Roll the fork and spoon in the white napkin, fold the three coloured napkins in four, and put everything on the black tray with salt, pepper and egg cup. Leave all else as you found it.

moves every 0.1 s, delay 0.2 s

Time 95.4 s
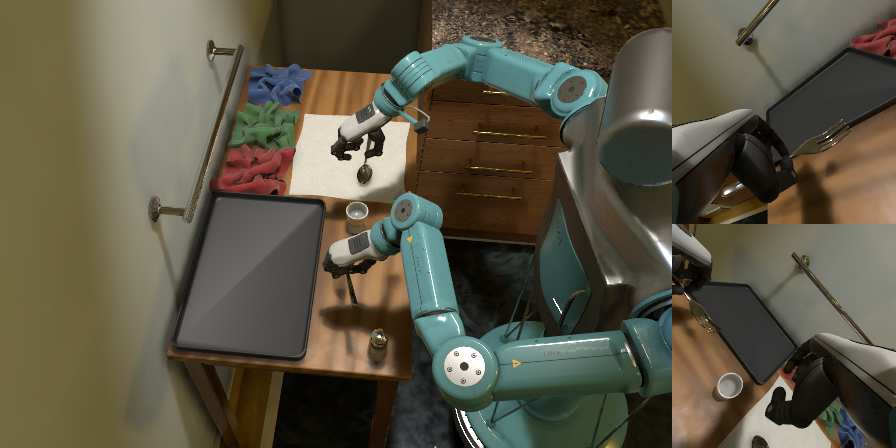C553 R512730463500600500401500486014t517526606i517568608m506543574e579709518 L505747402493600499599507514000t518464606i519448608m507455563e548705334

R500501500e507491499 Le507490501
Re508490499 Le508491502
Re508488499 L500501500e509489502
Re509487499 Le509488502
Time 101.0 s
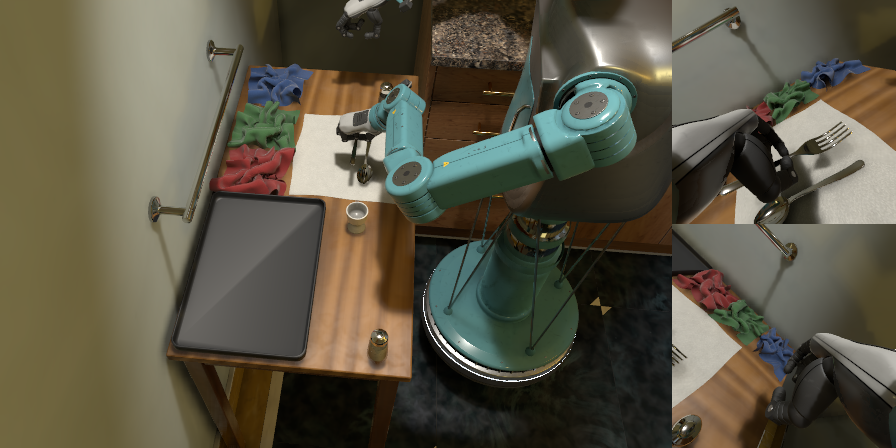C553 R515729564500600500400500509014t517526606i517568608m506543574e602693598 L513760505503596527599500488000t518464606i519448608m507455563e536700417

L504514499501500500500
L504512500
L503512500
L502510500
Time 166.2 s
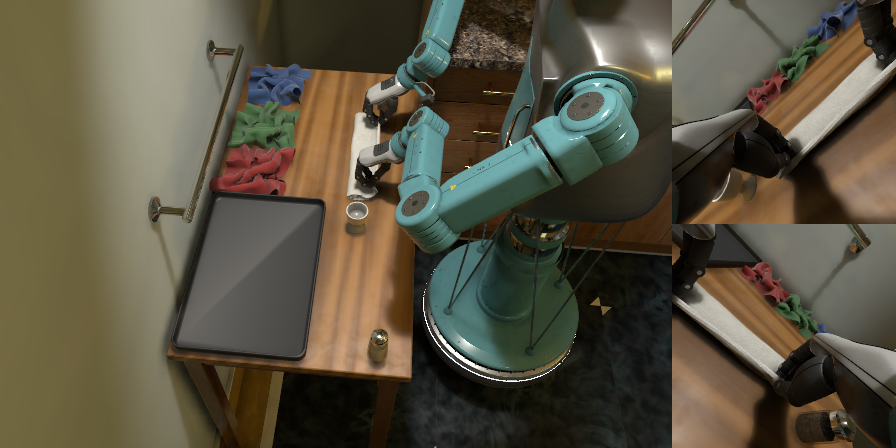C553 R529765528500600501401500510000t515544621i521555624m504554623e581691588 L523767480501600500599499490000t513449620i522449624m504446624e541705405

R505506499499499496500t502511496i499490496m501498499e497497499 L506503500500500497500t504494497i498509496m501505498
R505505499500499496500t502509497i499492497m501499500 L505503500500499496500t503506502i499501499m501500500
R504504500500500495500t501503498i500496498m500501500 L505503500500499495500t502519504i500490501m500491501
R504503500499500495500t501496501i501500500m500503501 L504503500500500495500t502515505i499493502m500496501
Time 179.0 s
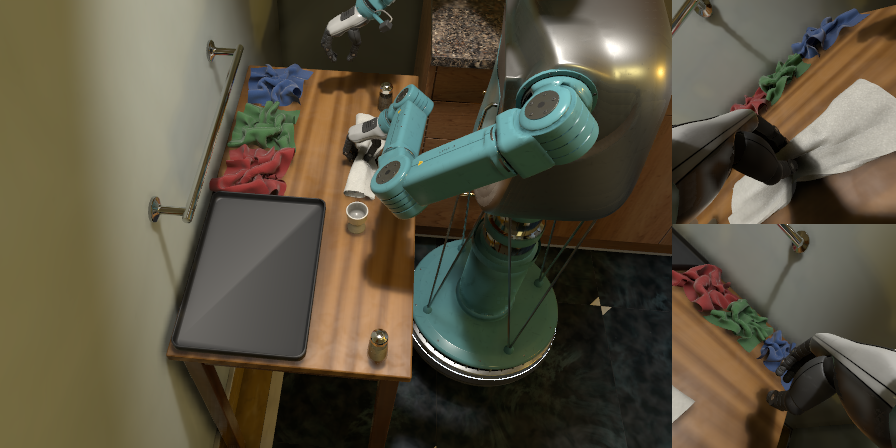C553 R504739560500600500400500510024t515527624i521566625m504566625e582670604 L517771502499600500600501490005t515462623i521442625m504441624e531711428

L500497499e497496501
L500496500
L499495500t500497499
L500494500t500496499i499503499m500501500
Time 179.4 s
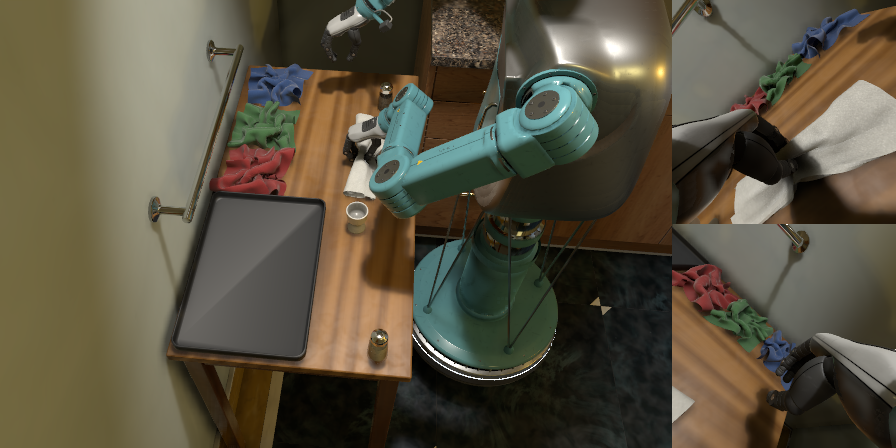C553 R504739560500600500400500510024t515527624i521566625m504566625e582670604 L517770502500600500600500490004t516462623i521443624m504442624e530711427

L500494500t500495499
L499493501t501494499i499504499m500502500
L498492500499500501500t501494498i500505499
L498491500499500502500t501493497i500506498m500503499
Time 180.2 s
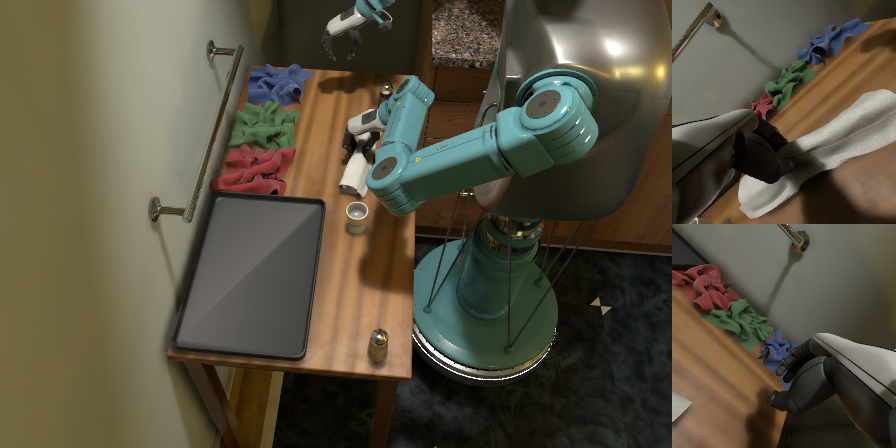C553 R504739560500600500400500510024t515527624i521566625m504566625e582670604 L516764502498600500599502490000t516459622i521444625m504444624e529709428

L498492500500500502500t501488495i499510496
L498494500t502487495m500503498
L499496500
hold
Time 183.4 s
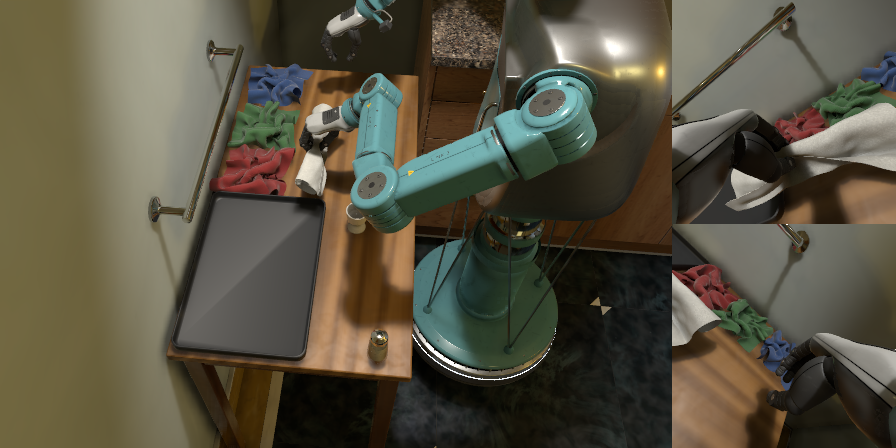C553 R504739560500600500400500510024t515527624i521566625m504566625e582670604 L489746487486598511599513508000t515458622i521444625m504445623e521700411

L491499474e502495474
L492499472e503495473
L492500471e504494472
L492500471e505494472
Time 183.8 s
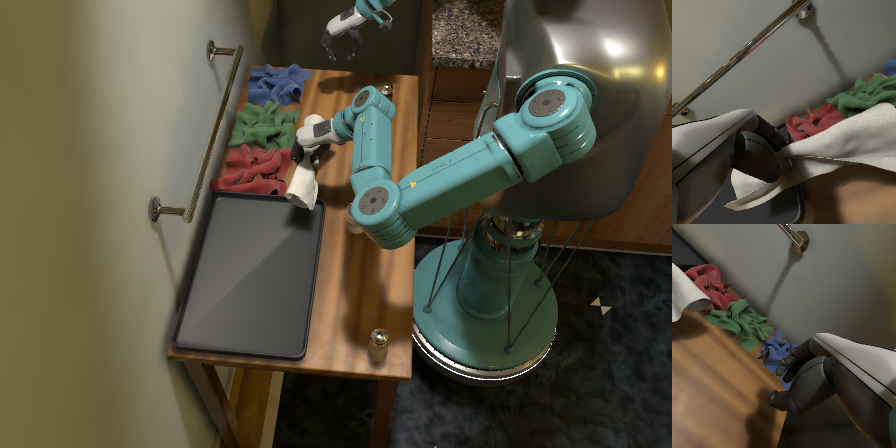C553 R504739560500600500400500510024t515527624i521566625m504566625e582670604 L485746475485598511599514510000t515458622i521444625m504445623e522697399

L492499471e506493473
L493500471e507493473
L493500471e508492474
L493500471e509491475
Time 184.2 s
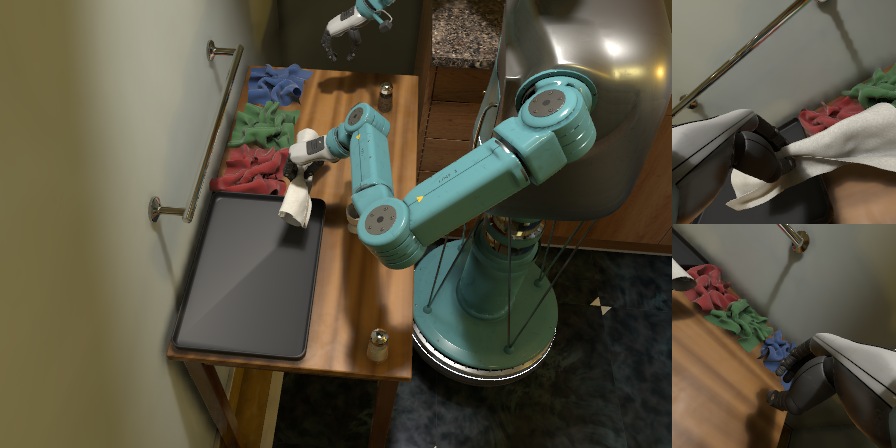C553 R504739560500600500400500510024t515527624i521566625m504566625e582670604 L482746464485598511599514510000t515458622i521444625m504445623e523695390

L493500471e509491475
L493500471e510491476
L492500471e510491477
L491500473e510491480
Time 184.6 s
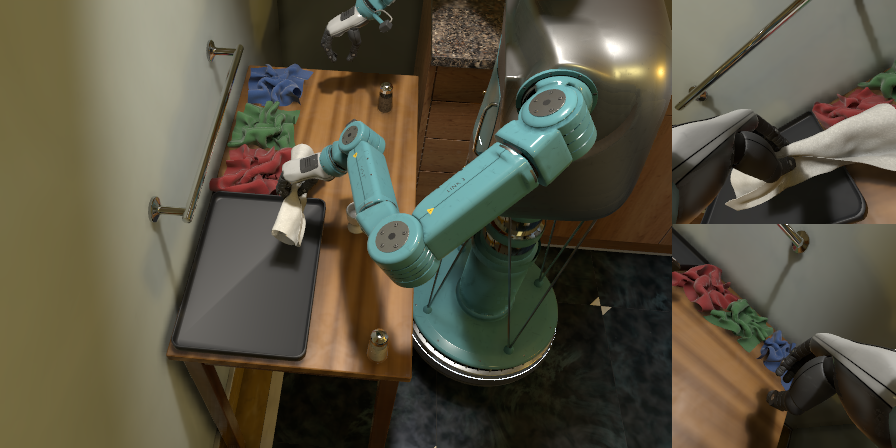C553 R504739560500600500400500510024t515527624i521566625m504566625e582670604 L479746452485598511599514510000t515458622i521444625m504445623e527692379

L489501476500500501500e509492484
L486501480
L484502483500499502500
L481503488500499503500
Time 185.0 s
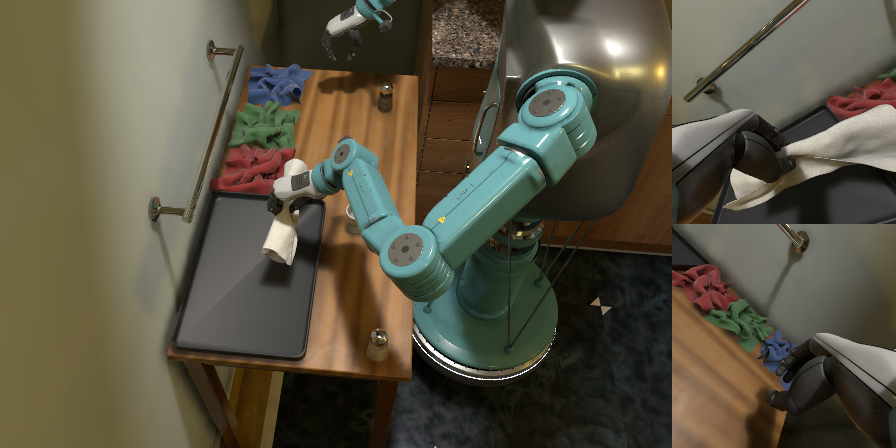C553 R504739560500600500400500510024t515527624i521566625m504566625e582670604 L474746441484598511598515509000t515458622i521444625m504445623e531688370

L478504490500500503500
L477504493500500503500
L476504493499500503500
L476504494499500503500
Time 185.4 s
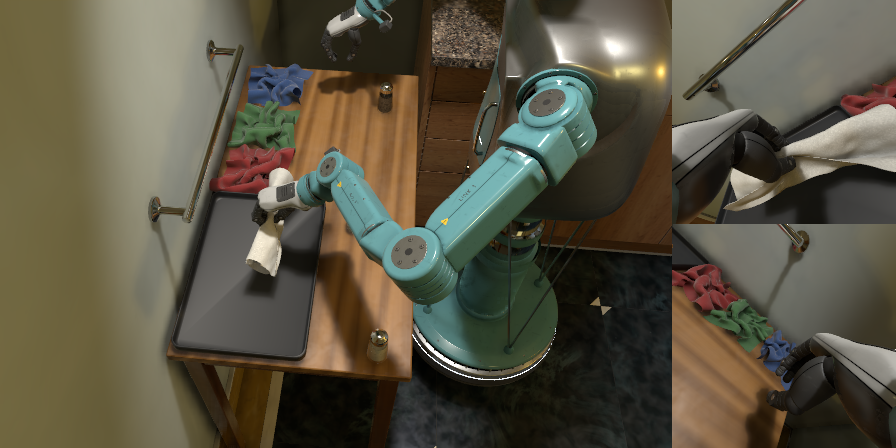C553 R504739560500600500400500510024t515527624i521566625m504566625e582670604 L466748436481598511598518510000t515458622i521444625m504445623e532688369

L477503494500500503500
L478503494500500503500
L478503493500500503500e495499505
L481503495500500503500e495499506
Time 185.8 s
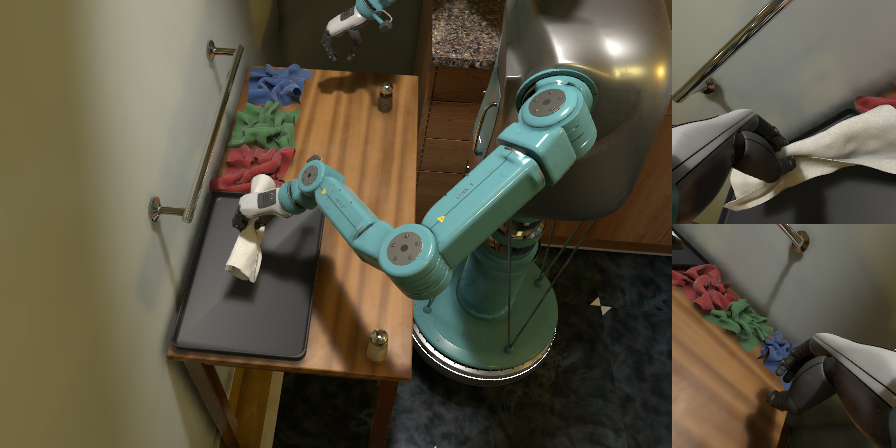C553 R504739560500600500400500510024t515527624i521566625m504566625e582670604 L456749434477597510597522510000t515458622i521444625m504445623e530688372

L485502496500500503500e496500505
L490502497
L493501498500500501500
hold
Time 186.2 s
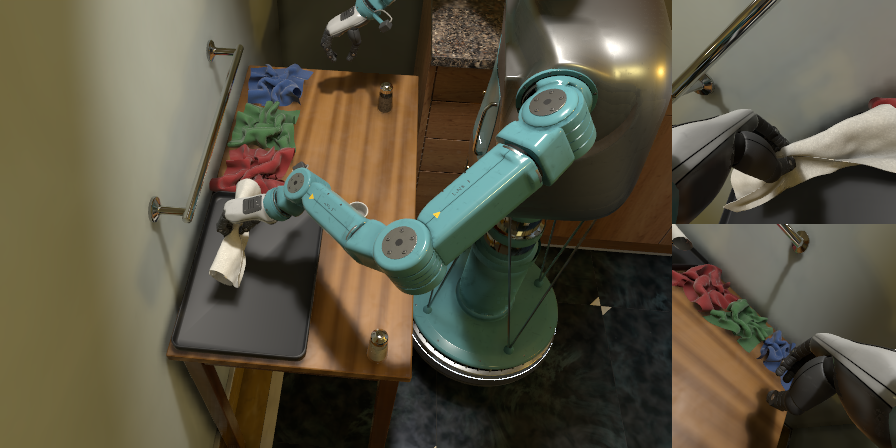C553 R504739560500600500400500510024t515527624i521566625m504566625e582670604 L448751432473596510596526510000t515458622i521444625m504445623e529688374

hold
hold
hold
hold
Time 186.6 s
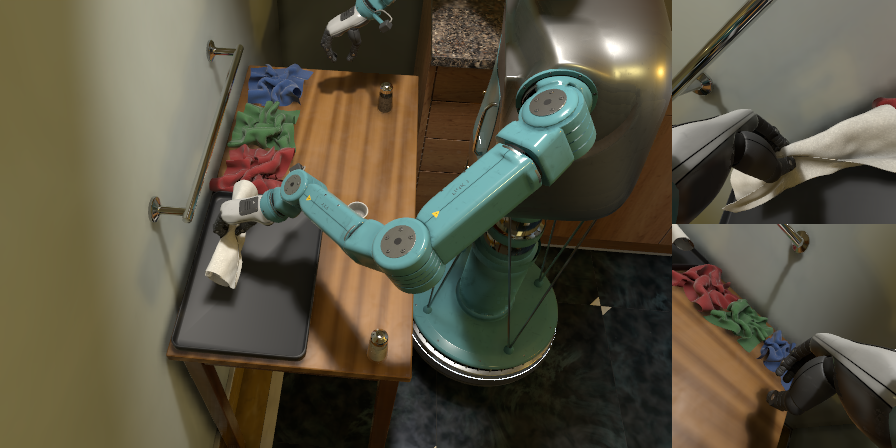C553 R504739560500600500400500510024t515527624i521566625m504566625e582670604 L447751432473596510596526510000t515458622i521444625m504445623e528689375

hold
hold
hold
hold
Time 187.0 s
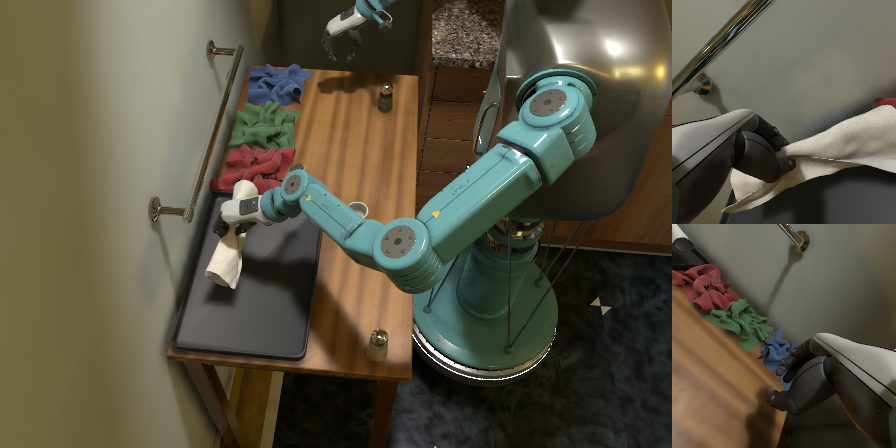C553 R504739560500600500400500510024t515527624i521566625m504566625e582670604 L447751432473596510596526510000t515458622i521444625m504445623e528689375

hold
hold
hold
L499500500500500502500
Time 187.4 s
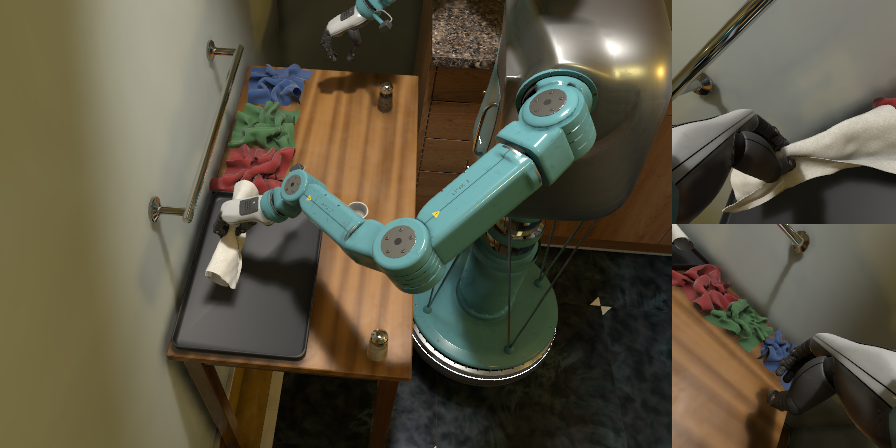C553 R504739560500600500400500510024t515527624i521566625m504566625e582670604 L447751432473596510596526510000t515458622i521444625m504445623e528689375

L498500500501500504500
L496500500501500506500
L494501499501500509500
L493501500502501511500
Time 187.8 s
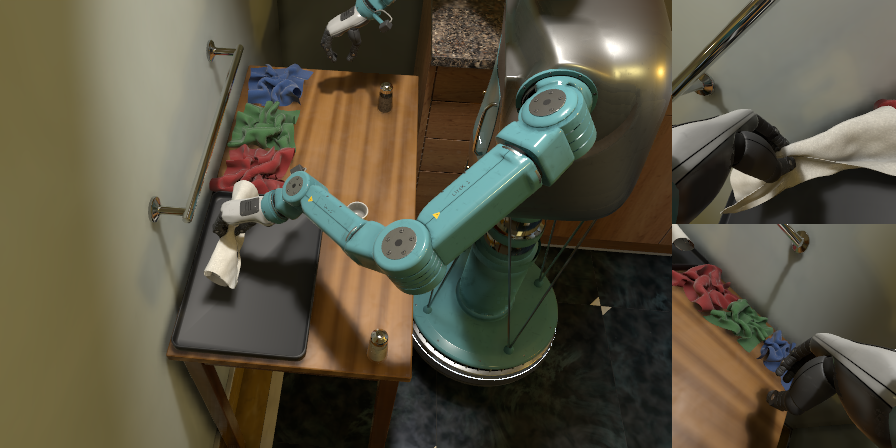C553 R504739560500600500400500510024t515527624i521566625m504566625e582670604 L446751432469595511595530510000t515458622i521444625m504445623e529689375

L493502500502501511500
L493501500502500511500
L493501500502500512500
L492501500502500512500
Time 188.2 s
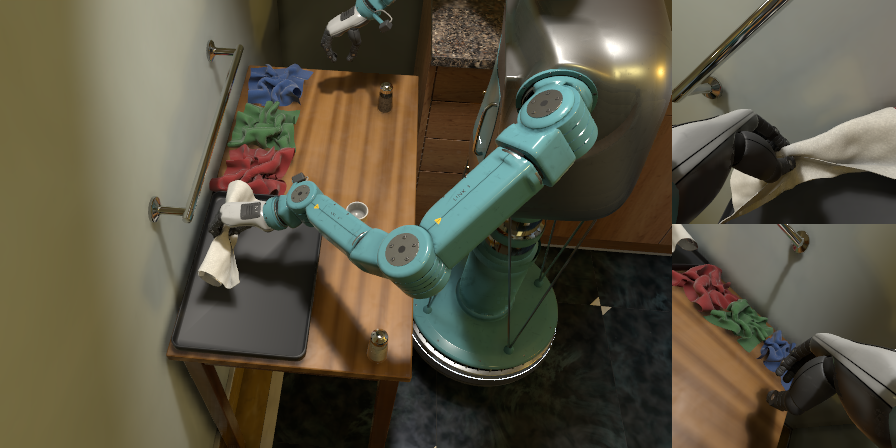C553 R504739560500600500400500510024t515527624i521566625m504566625e582670604 L443751432456589513590543510000t515458622i521444625m504445623e531693375

L492501500502500512500
L492501499502500512500
L493502500502501511500
L493502500502501511500e502510509
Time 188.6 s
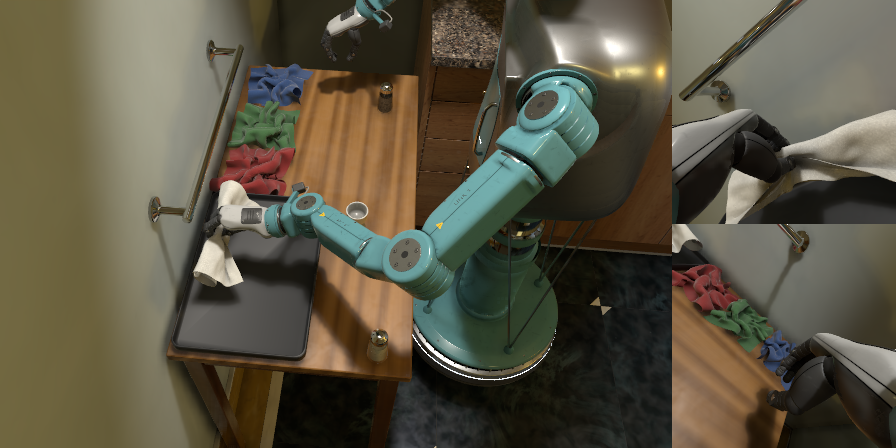C553 R504739560500600500400500510024t515527624i521566625m504566625e582670604 L439751431442580516581557512000t515458622i521444625m504445623e533699377

L493501500502500512500e501510510
L493502500502500511500
L494503500502500510500
L497505499501500507500
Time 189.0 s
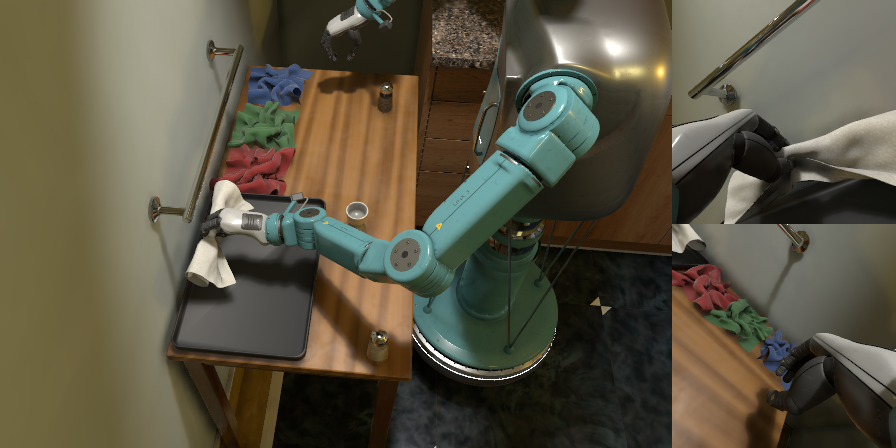C553 R504739560500600500400500510024t515527624i521566625m504566625e582670604 L436752432430569518571569513000t515457622i521444625m504445623e534704381

L501509500501500504500
L503510499
L506510500
L508509499
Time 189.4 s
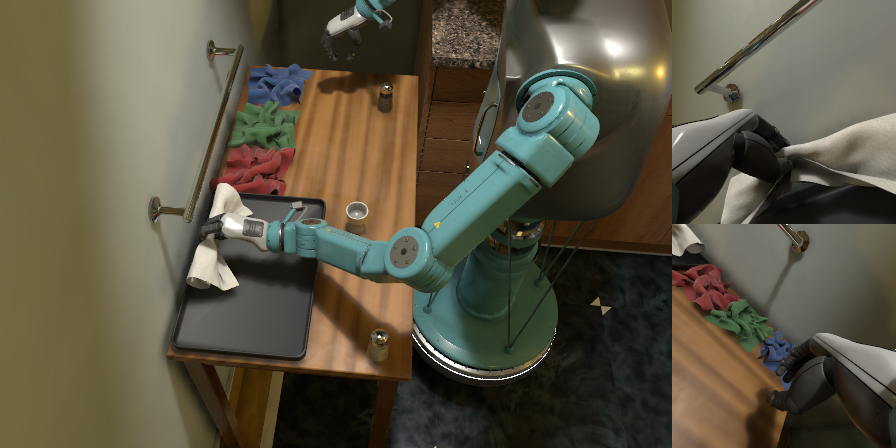C553 R504739560500600500400500510024t515527624i521566625m504566625e582670604 L434754431424562520565575514000t515457622i521444625m504445623e535707385

L510508499500500499500
L510507499
L510506499500500498500
L510507499
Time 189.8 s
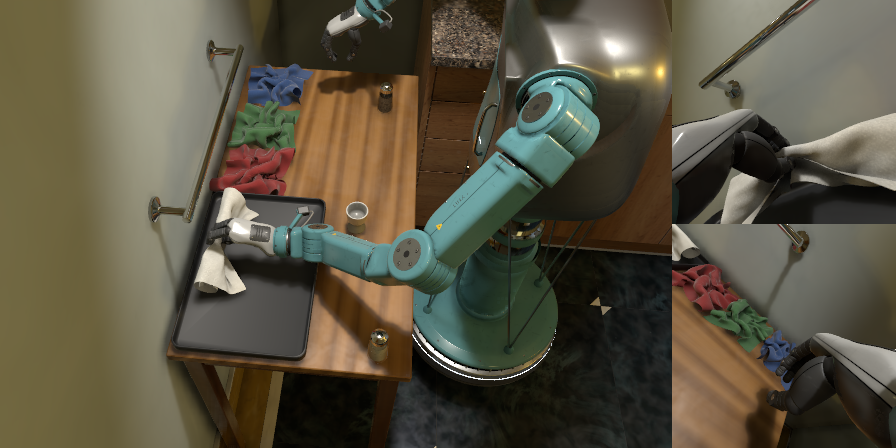C553 R504739560500600500400500510024t515527624i521566625m504566625e582670604 L438758431425563520565574514000t515457622i521444625m504445623e536709385

L510507498
L511506499499500498500
L511505499499500497500
L511504499500500496500
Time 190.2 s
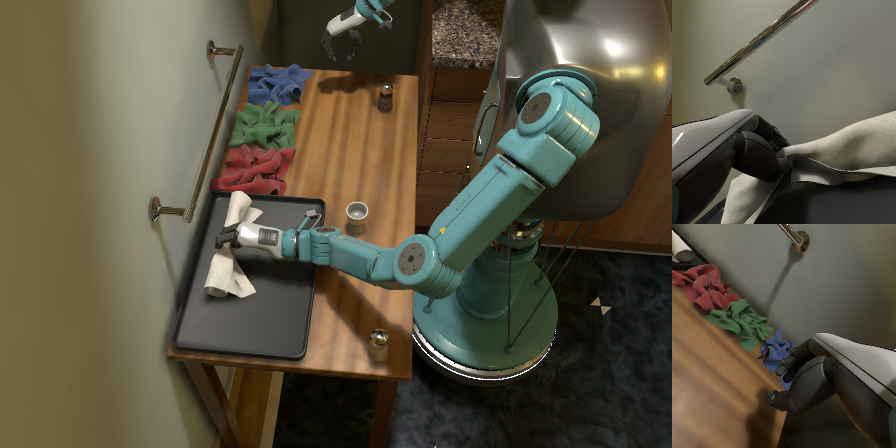C553 R504739560500600500400500510024t515527624i521566625m504566625e582670604 L442761431426564520567573514000t515457622i521444625m504445623e539710383

L512504499500500495500
L513504499500500495500
L513504499499500495500
L512503499499500495500e502495491
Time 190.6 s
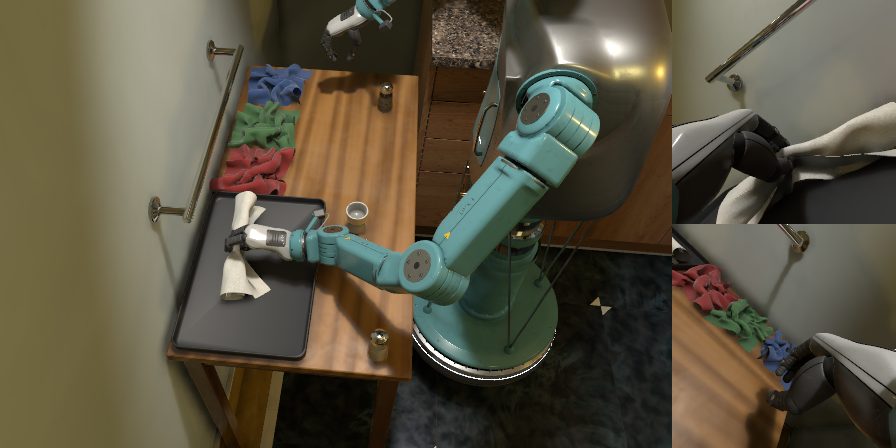C553 R504739560500600500400500510024t515527624i521566625m504566625e582670604 L447763430430569519571569514000t515457622i521444625m504445623e541710380

L512503499500500495500e501494491
L512503499500500494500
L512503499499500493500
L512502499499500493500
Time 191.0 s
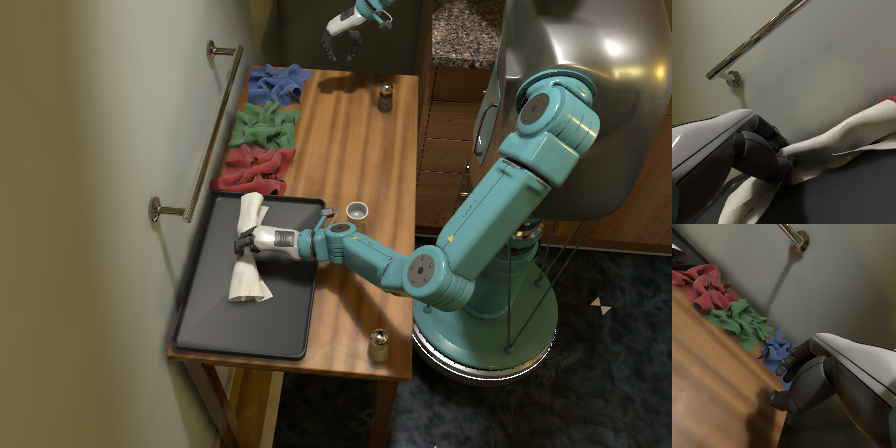C553 R504739560500600500400500510024t515527624i521566625m504566625e582670604 L453765430435574519576564513000t515457622i521444625m504445623e542708376

L513502499499500493500
L513502499500501493500
L512501499500501493500
L511501498499500493500
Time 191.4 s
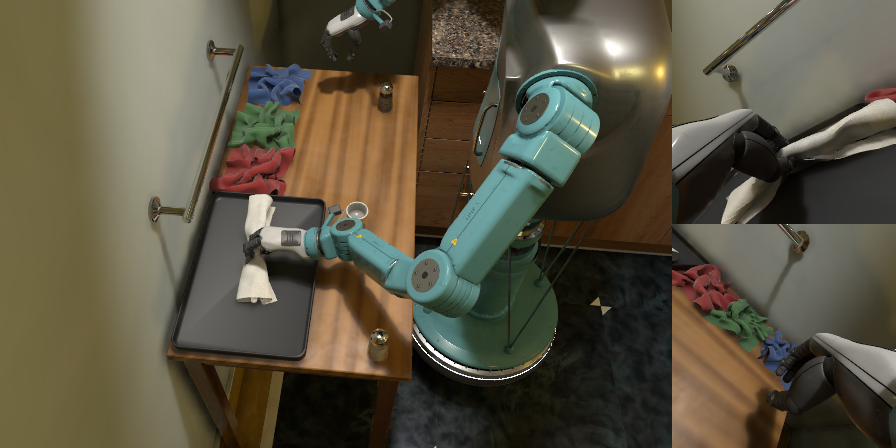C553 R504739560500600500400500510024t515527624i521566625m504566625e582670604 L458766429443580518582556512000t515457622i521444625m504445623e543706373

L511501499499500493500
L509501499500500495500
L506501500500500497500
hold
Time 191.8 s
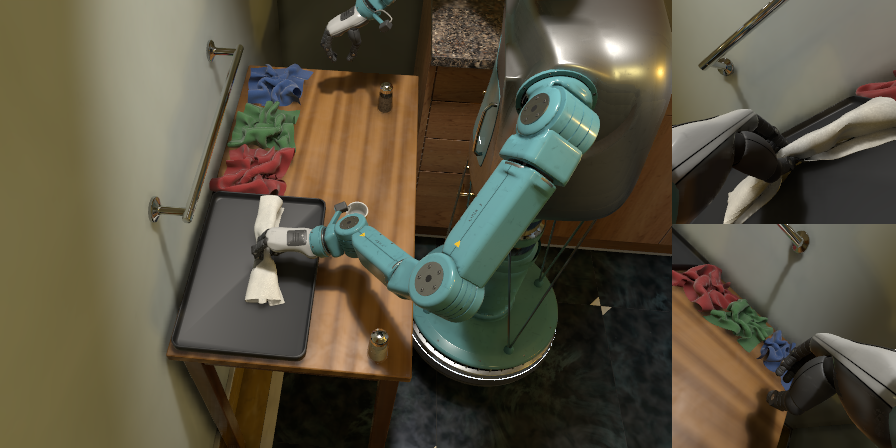C553 R504739560500600500400500510024t515527624i521566625m504566625e582670604 L463767429451585517587548512000t515457622i521444625m504445623e544704370

hold
hold
hold
L502500499500500499500
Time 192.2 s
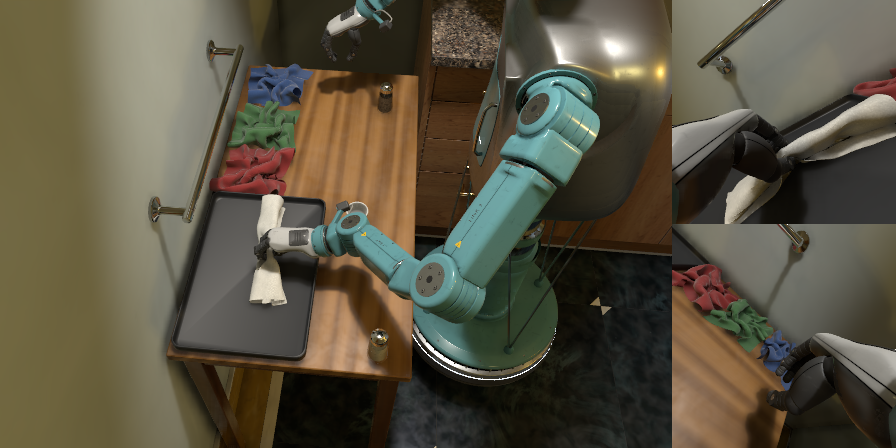C553 R504739560500600500400500510024t515527624i521566625m504566625e582670604 L464767429452586517588546512000t515457622i521444625m504445623e544703369

L504500499500500498500
L507500499500500498500
L509501500499500497500
L511501499499500497500
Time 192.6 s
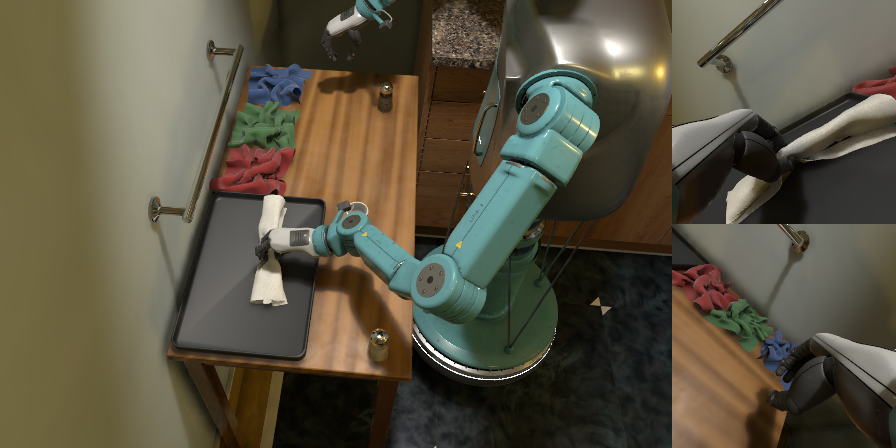C553 R504739560500600500400500510024t515527624i521566625m504566625e582670604 L465767428454587517589545512000t515457622i521444625m504445623e544703368

L511501499500500497500
L511501499500500496500
L510501499500500496500
L509501499499500497500
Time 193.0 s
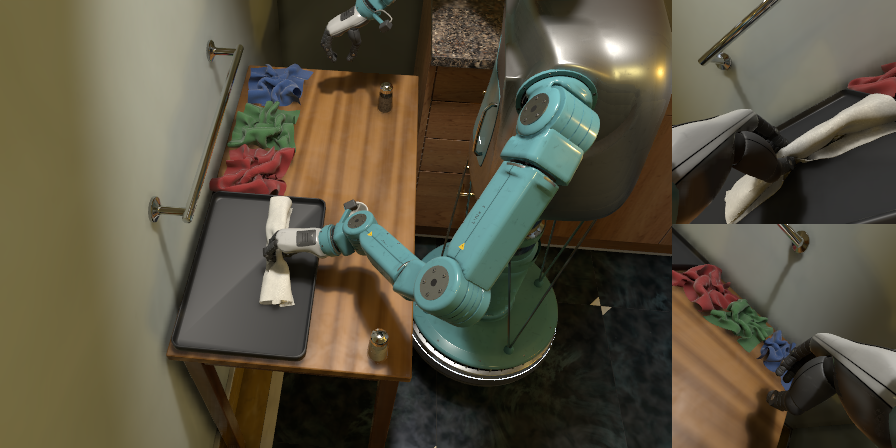C553 R504739560500600500400500510024t515527624i521566625m504566625e582670604 L471768428459589516591540511000t515457622i521444625m504445623e546702366

L508501500500500497500
L507501500500500497500
L507502499
L506502499499500498500
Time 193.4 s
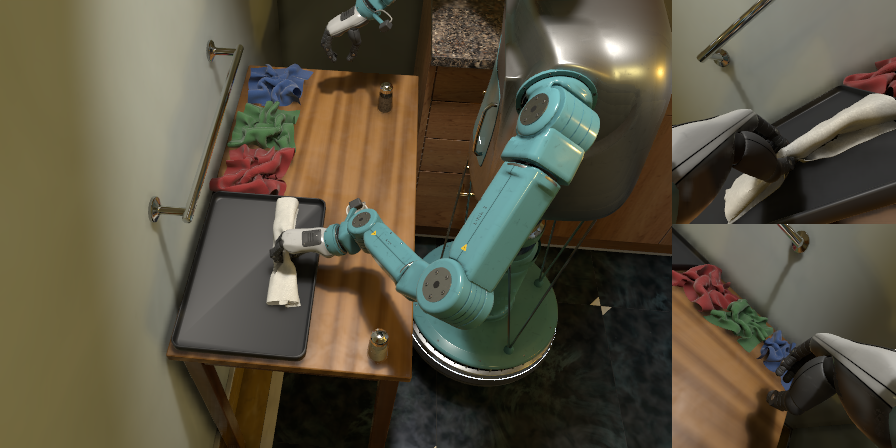C553 R504739560500600500400500510024t515527624i521566625m504566625e582670604 L474768428462591516592536511000t515457622i521444625m504445623e546701365

L506502499500500498500e498496499
L505502500500500498500
L504502500
L503502500500500499500
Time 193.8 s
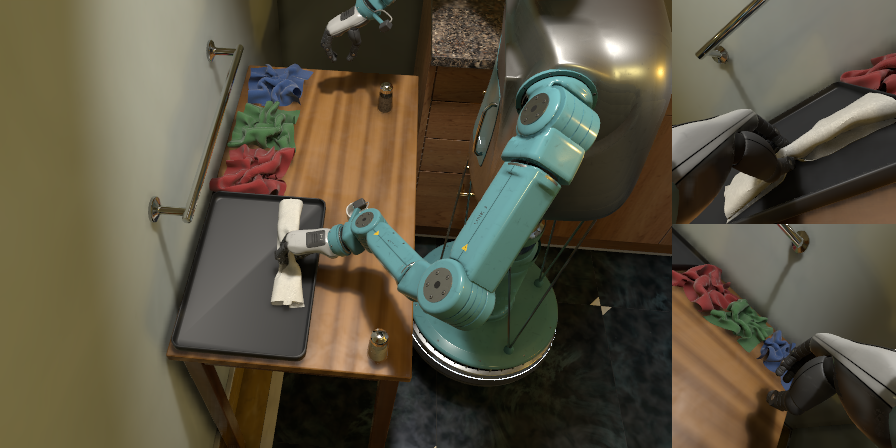C553 R504739560500600500400500510024t515527624i521566625m504566625e582670604 L476769427465592516593534511000t515457622i521444625m504445623e547700364

L502502500
hold
L500501500
hold
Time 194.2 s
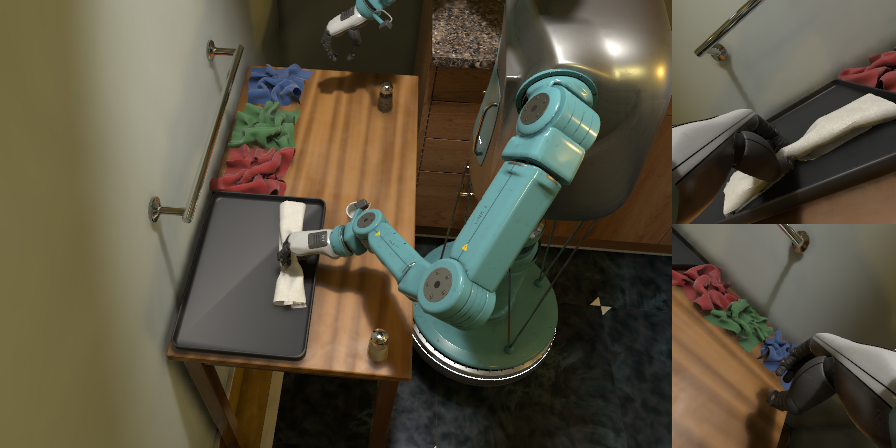C553 R504739560500600500400500510024t515527624i521566625m504566625e582670604 L478770427466593516594533511000t515457622i521444625m504445623e547700364

hold
hold
hold
hold
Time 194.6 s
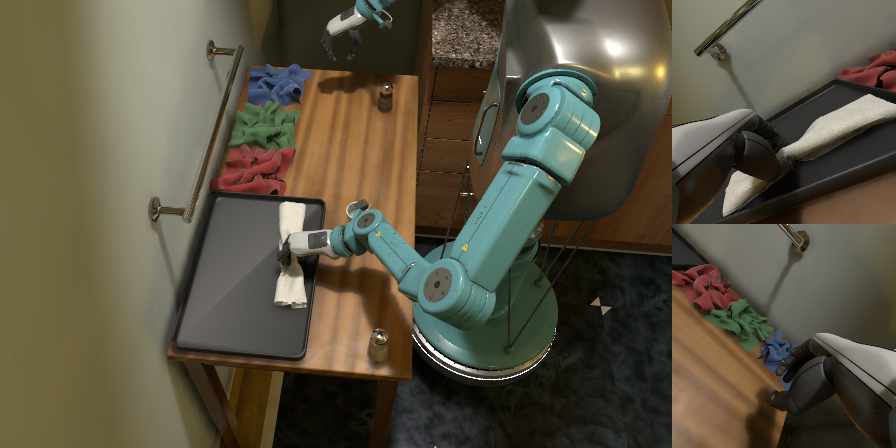C553 R504739560500600500400500510024t515527624i521566625m504566625e582670604 L478770427466593516594533511000t515457622i521444625m504445623e547700364

L501500500500501499500
L501500500500502499500
L501500500500503499500
L501499500500504498500
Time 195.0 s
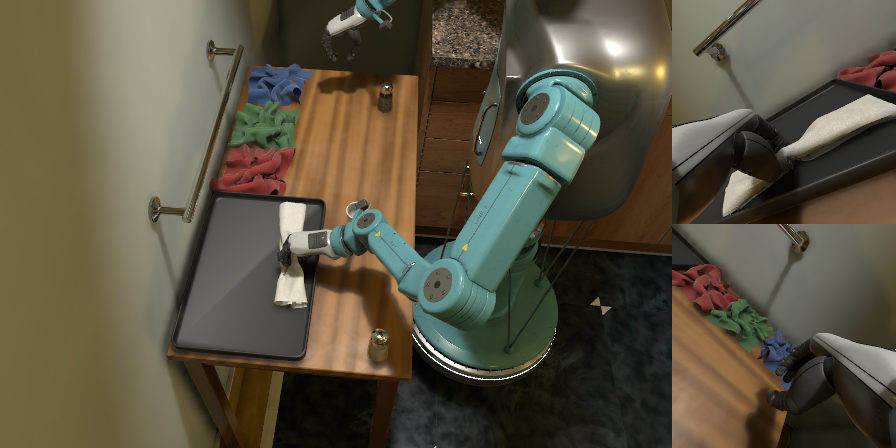C553 R504739560500600500400500510024t515527624i521566625m504566625e582670604 L478770427466593516594532510000t515457622i521444625m504445623e547700364

L502499500500504498500t501493497i500507497m501501500
L502499499500503499500t500502500i500501499m500497501
L501499500t500514502i500491501m500489502
Lt500510502i500495501m500494502
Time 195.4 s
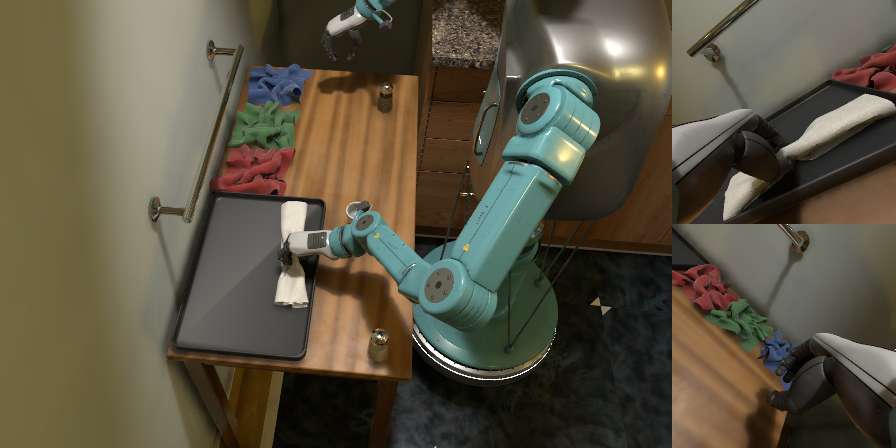C553 R504739560500600500400500510024t515527624i521566625m504566625e582670604 L479770427469594518595530506000t515458622i521444625m504445624e547698363

L500499500t500513502i500490501m500492501
Lt500514501i500491500m500491500
Lt500515501
Lt500514500
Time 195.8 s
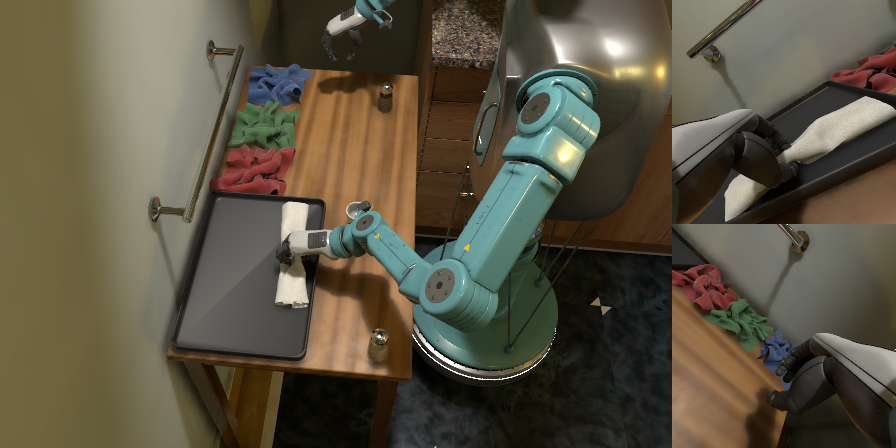C553 R504739560500600500400500510024t515527624i521566625m504566625e582670604 L479769427469593518595530505017t515468624i521436625m504436625e547698362

Lt499512500
Lt499512500i500499500
L501502500t499511501
Li500499500m500499500
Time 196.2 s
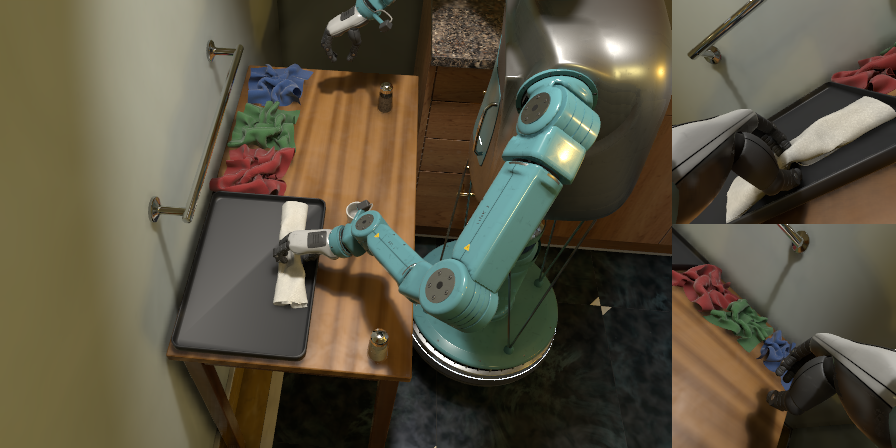C553 R504739560500600500400500510024t515527624i521566625m504566625e582670604 L478769427469593518595530505032t516477623i521430625m504429625e547698362

L501502500t499509502
Lt499508501i500499500
L501502499t499507501
L501502499500500499500t499506501
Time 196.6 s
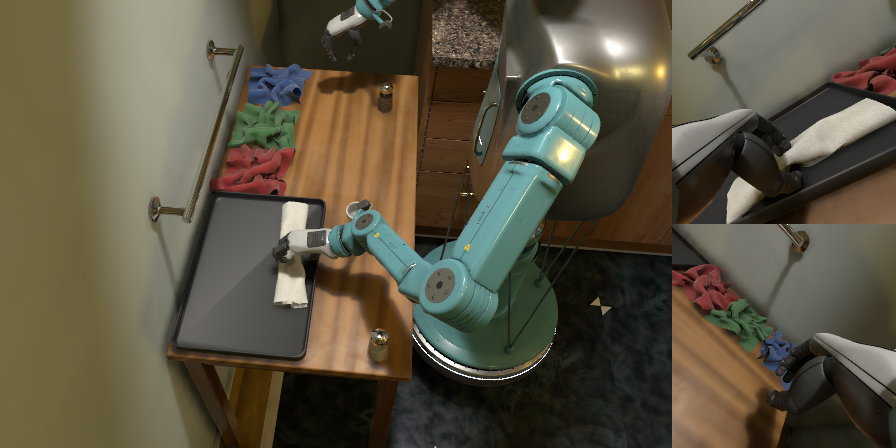C553 R504739560500600500400500510024t515527624i521566625m504566625e582670604 L478768428469593518595530505036t515480624i521429625m504429625e547698362

L501500500
L501498500
L501493500t499504501
L501489500t500502501
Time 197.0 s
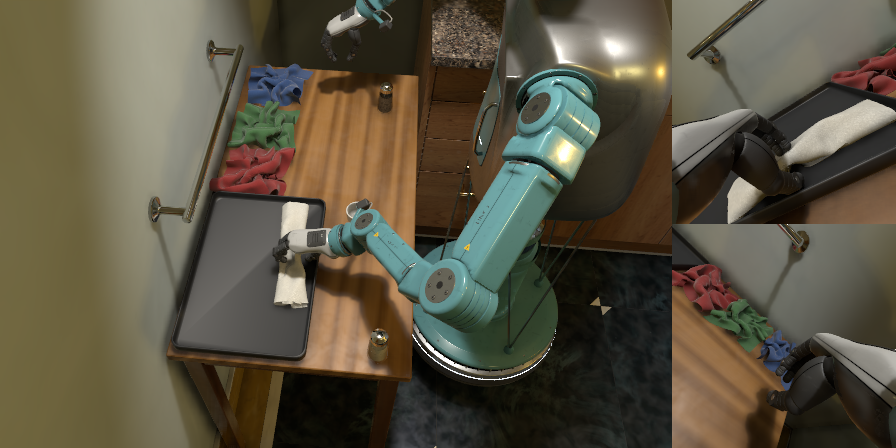C553 R504739560500600500400500510024t515527624i521566625m504566625e582670604 L479768427470594518595529505039t515482624i521428625m504428625e547697362

L501486501t500496500
L501486502t501494499
L500485503499501500500
L500485505499501498500t500497499
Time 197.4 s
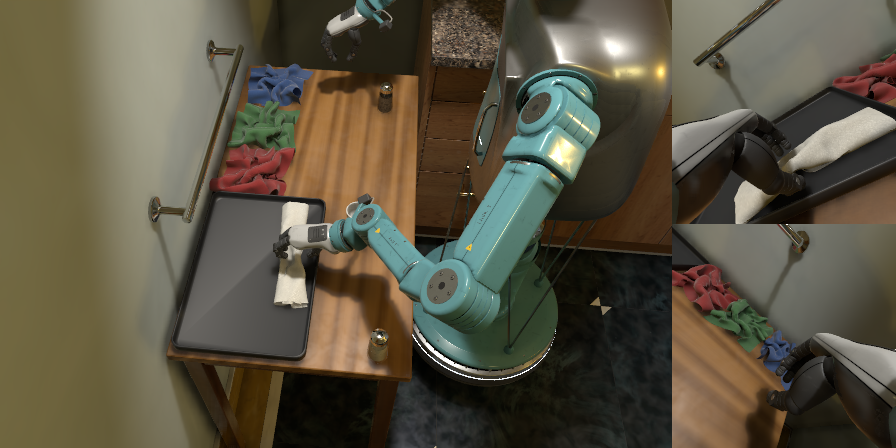C553 R504739560500600500400500510024t515527624i521566625m504566625e582670604 L479763428470594518595530505040t515483625i521428625m504428625e547695361

L499482512499503497500
L498481517499504495500t500499500
L497480521498505494500
L497480522498505494500
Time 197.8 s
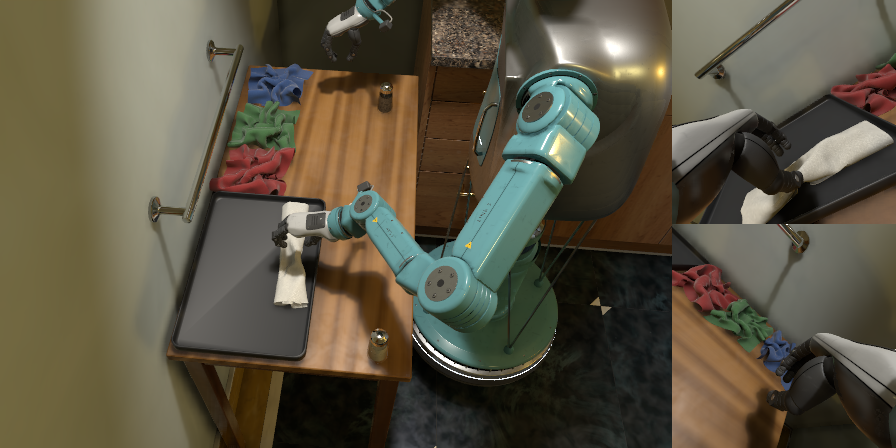C553 R504739560500600500400500510024t515527624i521566625m504566625e582670604 L479756431473595517596527501036t515479624i521428625m504428625e545693360

L497480522498505494500e481491510
L498481521498505494500
L498485516498504495500
L499489511499503496500
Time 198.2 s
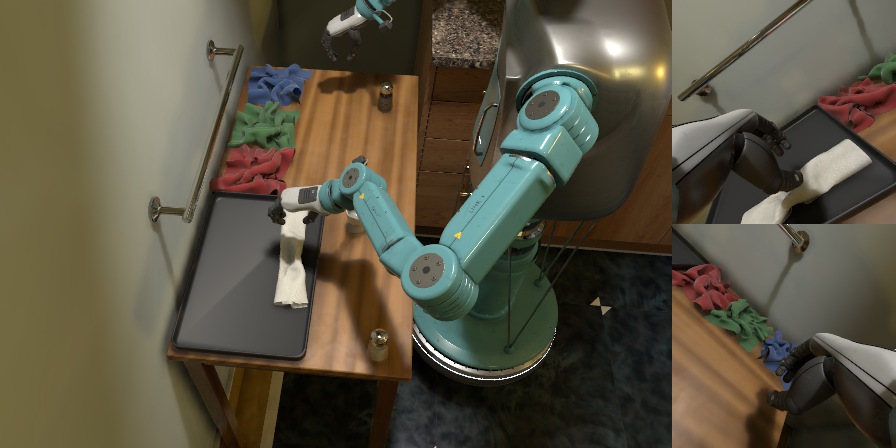C553 R504739560500600500400500510024t515527624i521566625m504566625e582670604 L478748440483597516598518494035t515478624i521428625m504428625e539690364

L500494505
L500498502
hold
hold
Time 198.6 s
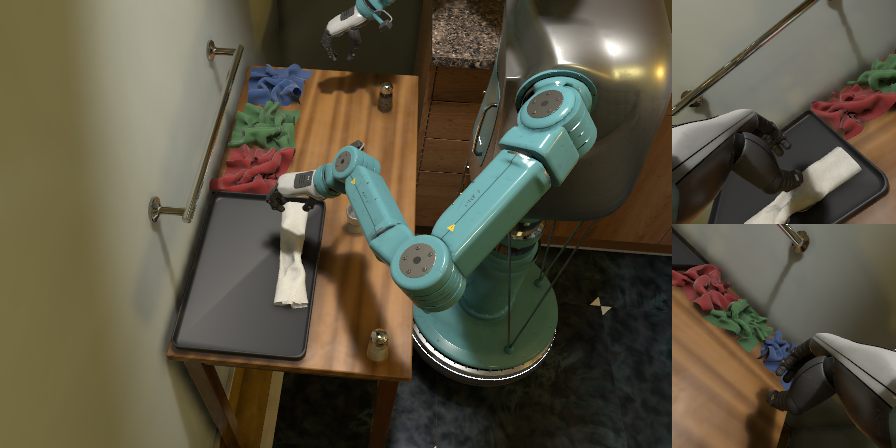C553 R504739560500600500400500510024t515527624i521566625m504566625e582671604 L478744444488598515599514490035t515478624i521428625m504428625e535688366

hold
L498501504499500500500
L497503509498500499500
L494505516496499499500
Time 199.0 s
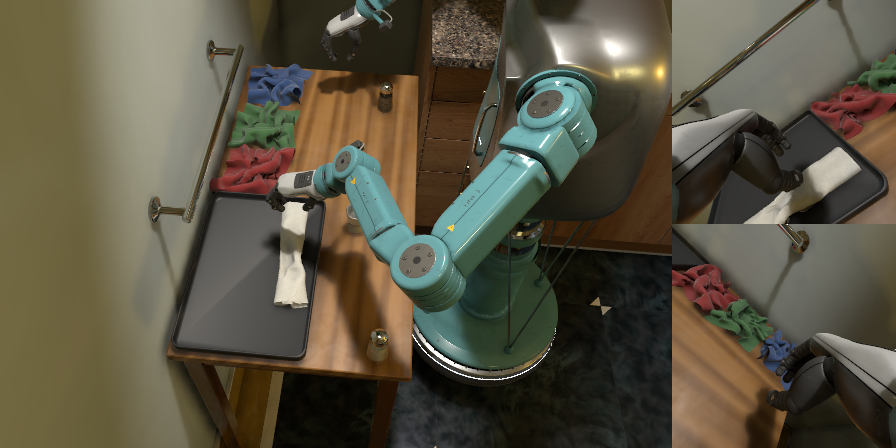C553 R504739560500600500400500510024t515527624i521566625m504566625e582671604 L478745444488598515599514490035t515478624i521428625m504428625e535688366

L492507521495499499500
L491508526494499499500
L490509527494499498500
L490509527494500498500
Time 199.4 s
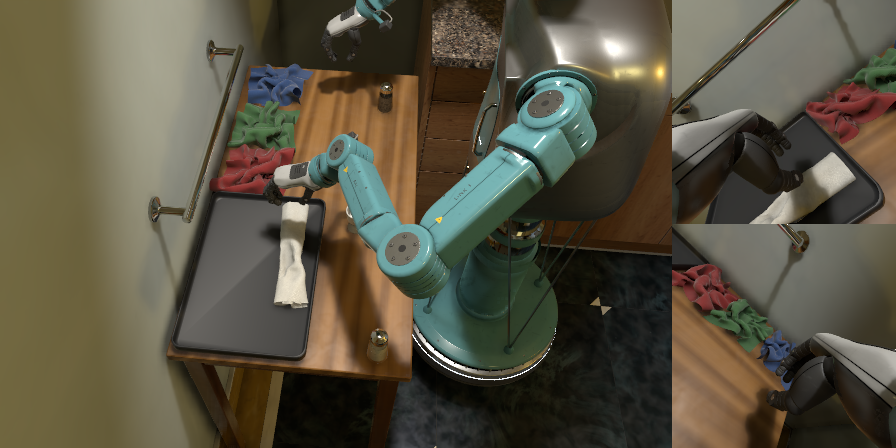C553 R504739560500600500400500510024t515527624i521566625m504566625e582671604 L476747451489599509599512490035t515478624i521428625m504428625e530691374

L491509527493500498500e484503536
L491509527493499499500e486502537
L490508527494499499500
L492510523495500498500t500496500i500503500m500501500
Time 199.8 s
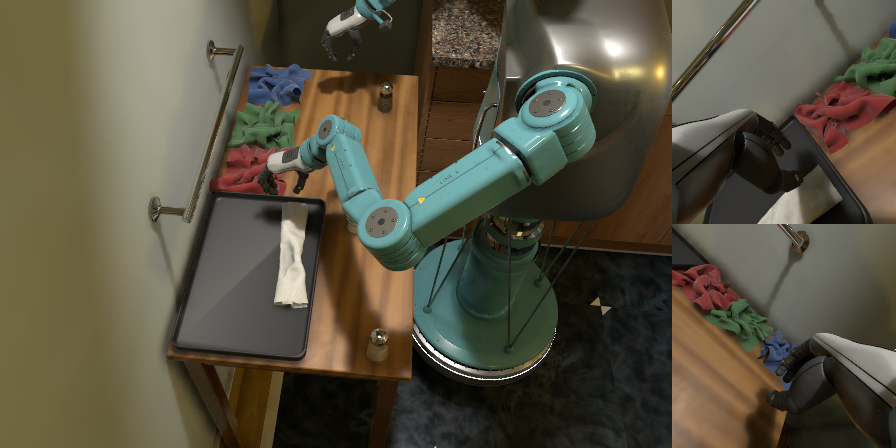C553 R504739560500600500400500510024t515527624i521566625m504566625e582671604 L472751462492600500599508490035t515478624i521428625m504428625e523694388

L493511519496500498500t500500501i499500500m500499500
L493512515496500499500t500500501i500501500m500500501
L493513513497500499500t500501500i500499500
L494514511497500498500m500501500
